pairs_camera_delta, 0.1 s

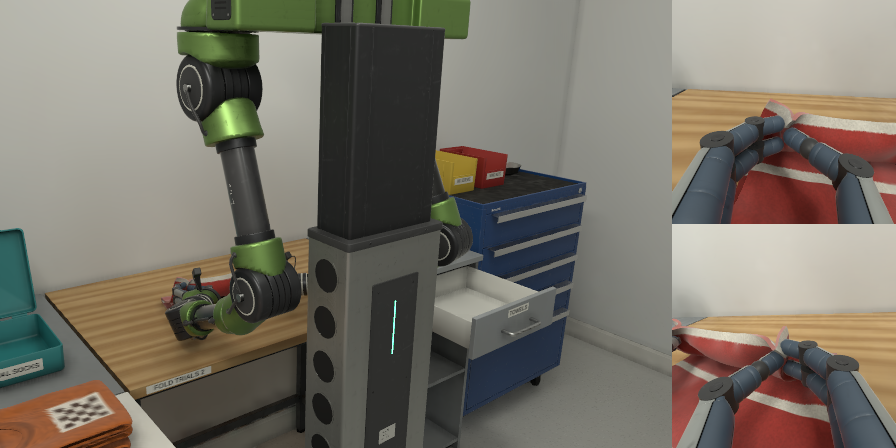R -220 146 1694, -79 -10 61, 62 -21 76, 0, tips 0 -9 144, 12 5 146, -12 6 146. L -385 169 1601, -50 -16 85, 87 -12 49, 0, tips 0 8 141, 12 -8 144, -12 -7 144. Base. Camera 1497, 3 -96 -28

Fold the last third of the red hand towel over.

R: position x=+1 y=+1 z=-1 thumb thumb_x=+0 thumb_y=+20 thumb_z=-11 index index_x=+0 index_y=-17 index_z=-9 middle middle_x=+0 middle_y=-16 middle_z=-8 | L: position x=+0 y=+1 z=-1 rotation rx=+0.1 ry=-0.1 rz=+0.2 grip=+1 thumb thumb_x=+0 thumb_y=-13 thumb_z=-7 index index_x=+0 index_y=+11 index_z=-5 middle middle_x=+0 middle_y=+10 middle_z=-4 | base forward=+0 left=+0 turn_left=+0.0
